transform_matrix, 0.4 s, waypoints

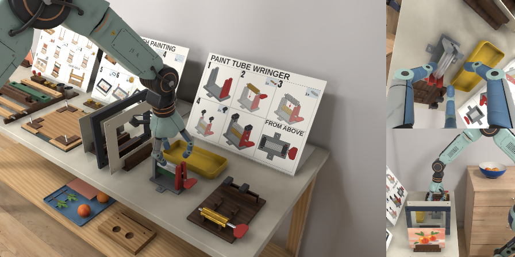R 555 48 98, 15 3 -99, 96 24 15, 59, tips 0 -37 147, 33 19 146, -33 19 147. Base. Camera 63 -639 697, 55 66 -52, 77 -64 0
matrix: -0.244 0.959 0.147 0.555 0.970 0.242 0.030 0.048 -0.007 0.149 -0.989 0.098; gripper: 0.059; thumb: 0.000 -0.037 0.147; index: 0.033 0.019 0.146; middle: -0.033 0.019 0.147
base: 0.000 0.000 0.000

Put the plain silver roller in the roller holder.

matrix: -0.244 0.959 0.146 0.555 0.970 0.242 0.031 0.047 -0.006 0.149 -0.989 0.077; thumb: 0.000 -0.038 0.147; middle: -0.033 0.019 0.146
